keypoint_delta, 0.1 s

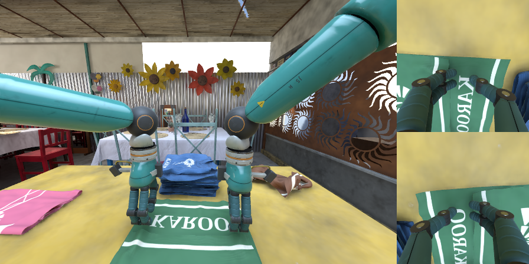R 89 265 284, -2 100 -2, -4 -2 -100, 22, tips 0 -20 146, 12 19 147, -12 20 146. L -131 264 300, 0 100 -3, 6 3 100, 22, tips 0 21 145, 12 -19 147, -12 -19 146. Base. Head 0 10. Camera 1099, 0 17 98, 100 0 0

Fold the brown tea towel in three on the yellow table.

R500487501499498505499500505t500500500i500501500m500501500 L501488501500499499500501508t500500500i500499500m500500500
